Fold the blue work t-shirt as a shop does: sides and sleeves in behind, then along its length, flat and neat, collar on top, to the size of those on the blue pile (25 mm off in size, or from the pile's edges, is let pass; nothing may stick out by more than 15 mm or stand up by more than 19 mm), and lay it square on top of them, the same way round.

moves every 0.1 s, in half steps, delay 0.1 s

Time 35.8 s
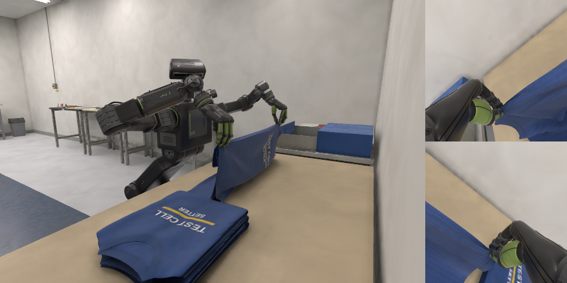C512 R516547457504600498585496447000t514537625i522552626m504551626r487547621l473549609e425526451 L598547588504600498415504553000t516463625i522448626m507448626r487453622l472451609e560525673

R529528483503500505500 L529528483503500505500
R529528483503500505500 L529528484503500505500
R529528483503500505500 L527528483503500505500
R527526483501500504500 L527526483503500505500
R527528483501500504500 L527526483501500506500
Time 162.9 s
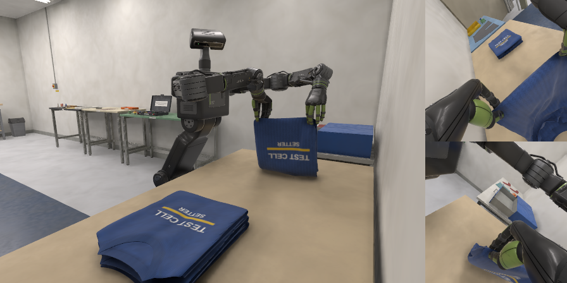C512 R559534537504600506553493585001t515535625i521550625m504551626r487548622l473549609e489500466 L609534510504600506553493585002t515467625i520450626m509449626r487453622l472451609e595492595

hold
R499496502
hold
hold
hold
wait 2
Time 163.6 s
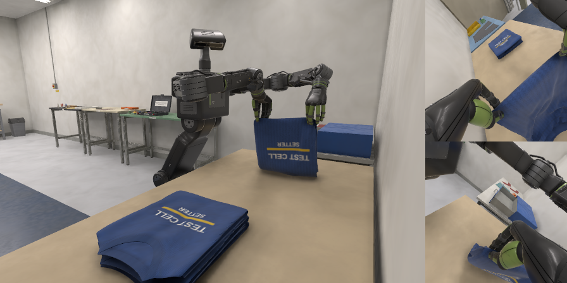C512 R559534537504600506553493585001t515535625i521550625m504551626r487548622l473549609e489500466 L609534510503600506553493585002t515467625i520450626m509449626r487453622l472451609e594492595

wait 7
R495490503 L495490503
R492482502498502500500 L490482500498500500500
R488472501 L485474500496500501500
R484464500497500503500 L483468498496500501500
R479458499495498503500 L478460495496500501500
R476454496495500503500 L471456493497500503500
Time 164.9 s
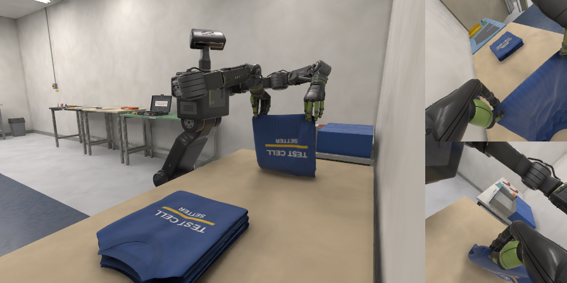C512 R557528536503600505553494584001t515535625i521550625m504551626r487548622l473549609e488497465 L607529509503600504553495585002t515467625i520450626m509449626r487453622l472451609e595490595

R474454494497500503500 L471458493497500503500
R474454494497500503500 L469460491495500503500
R473456492495500503500 L468462489
R471460493 L468462489496500501500
R469464491497500503500 L467464490496500501500
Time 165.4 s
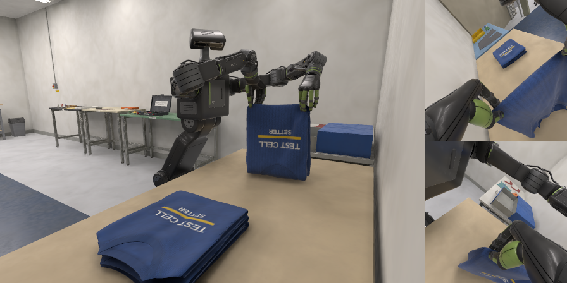C512 R549515533501600500553500585001t516535625i521550625m504551626r487548622l473549609e483490465 L598518505501600500553499585002t515467625i520450626m509449626r487453622l472451609e593484594

R468464489497500503500e479482499 L466466488497500503500
R467464490497500503500e475482498 L466466486497500503500
R466464488e473484499 L464468486
R466464488499500502500 L461468485496500501500
R464468486497500503500 L461470483
